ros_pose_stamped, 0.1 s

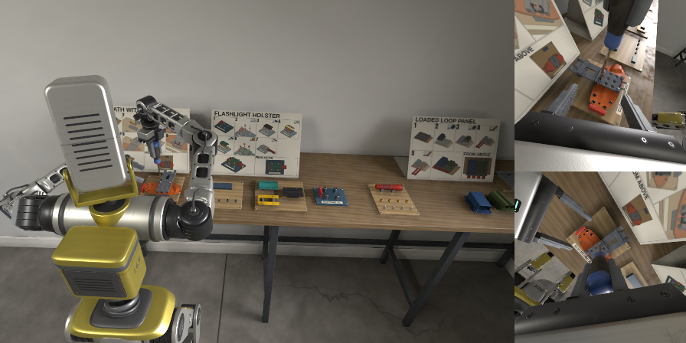R 497 31 185, 0 0 -100, 92 -39 0, 29. L 477 104 87, 23 -79 -57, -96 -28 0, 80. Base. Camera -571 -389 916, 80 0 -60, 3 -100 4
right_pose: {position: {x: 0.4972, y: 0.0308, z: 0.1854}, orientation: {x: 0.833, y: 0.554, z: 0.003, w: 0.000}}
right_gripper: {position: 0.0289}
left_pose: {position: {x: 0.4766, y: 0.1040, z: 0.0873}, orientation: {x: 0.708, y: -0.533, z: 0.371, w: 0.278}}
left_gripper: {position: 0.0796}
base: {forward: 0.0000, left: 0.0000, turn_left: 0.000}

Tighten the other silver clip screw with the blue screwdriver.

right_pose: {position: {x: 0.4953, y: 0.0316, z: 0.1834}, orientation: {x: 0.945, y: 0.328, z: 0.003, w: 0.001}}
right_gripper: {position: 0.0202}
left_pose: {position: {x: 0.4771, y: 0.1039, z: 0.0873}, orientation: {x: 0.708, y: -0.533, z: 0.371, w: 0.278}}
